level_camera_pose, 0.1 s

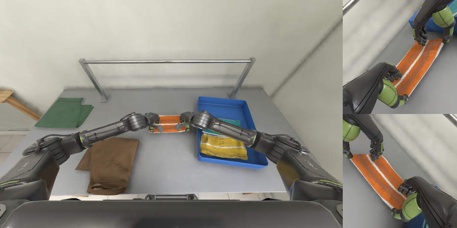R 79 605 380, -2 100 1, -34 -2 94, 50, tips 15 15 124, 21 79 125, 4 79 125, -13 79 122, -28 82 110. L -99 604 374, 0 100 3, -34 3 -94, 50, tips 14 -14 124, 21 -79 125, 4 -79 125, -13 -80 122, -27 -82 110. Base. Head 0 52. Camera 654, 0 79 61, 100 0 0
R520651345498600501466498594050t500500500i500500500m500500500r500500500l500500500 L475651343500600503466503406050t500500500i500500500m500500500r500500500l500500500 B500500500 E500500

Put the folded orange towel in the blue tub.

R520652345498600501466498594050
